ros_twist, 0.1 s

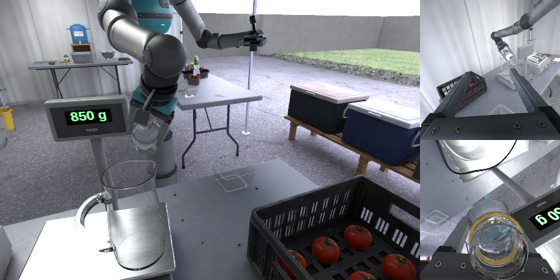R 281 -465 340, -48 28 -83, -88 -22 43, 61. L 392 93 507, 8 -99 -7, -99 -7 -8, 80. Camera 616 -907 580, -33 84 -43, 93 36 0

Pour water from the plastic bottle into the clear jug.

right_twist: {linear: {x: 0.001, y: -0.005, z: 0.023}, angular: {x: 0.25, y: 0.06, z: 0.00}}
right_gripper: {position: 0.058}
left_twist: {linear: {x: 0.000, y: 0.000, z: 0.000}, angular: {x: 0.00, y: 0.00, z: 0.00}}
left_gripper: {position: 0.080}
